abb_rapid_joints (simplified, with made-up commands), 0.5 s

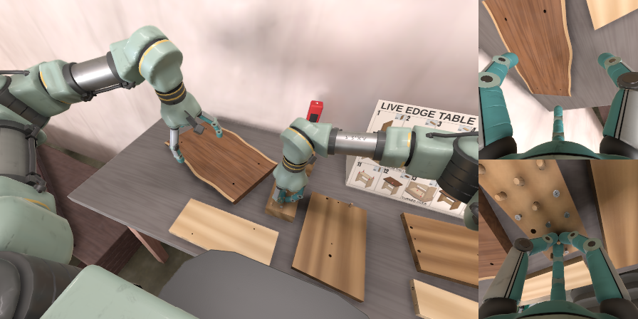R joints 92 8 -105 91 -116 90 27, 474 27 913, 0 0 -100, -87 -49 0, 3, tips 0 -9 146, 9 5 146, -9 5 146. L joints 98 63 -81 121 -130 116 -162, 457 309 1081, 25 0 -97, -97 2 -25, 128, tips 0 72 147, 63 -36 147, -63 -36 147. Torso joints 394. Base. Head 21 45. Camera 102 32 1431, 65 26 -71, 36 -93 0
T_ROB_R: MoveAbsJ [91.6,8.0,-104.7,91.3,-115.6,89.9,26.9], v10, fine, tool0;
T_ROB_R: g_MoveTo 3.2;
T_ROB_R: Set_thumb [0.0,-8.8,146.4];
T_ROB_R: Set_index [8.7,5.0,146.3];
T_ROB_R: Set_middle [-8.7,4.9,146.3];
T_ROB_L: MoveAbsJ [97.7,62.6,-80.6,121.1,-129.6,116.0,-161.7], v10, fine, tool0;
T_ROB_L: g_MoveTo 128.3;
T_ROB_L: Set_thumb [0.0,71.9,146.8];
T_ROB_L: Set_index [62.7,-36.1,146.7];
T_ROB_L: Set_middle [-62.6,-36.1,146.7];
Set_torso [393.7];
Set_base [0.0,0.0,0.0];
Set_head [21.4,45.1];

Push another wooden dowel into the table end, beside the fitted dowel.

T_ROB_R: MoveAbsJ [94.5,9.0,-103.6,92.3,-113.6,91.9,25.9], v60, fine, tool0;
T_ROB_R: g_MoveTo 0.0;
T_ROB_R: Set_thumb [0.0,-2.2,143.2];
T_ROB_R: Set_index [0.7,0.7,141.7];
T_ROB_R: Set_middle [-0.7,0.6,141.6];
T_ROB_L: g_MoveTo 128.4;
T_ROB_L: Set_thumb [0.0,70.9,146.8];
T_ROB_L: Set_index [62.6,-36.7,146.7];
T_ROB_L: Set_middle [-62.6,-36.0,146.7];
Set_base [0.1,0.0,0.0];
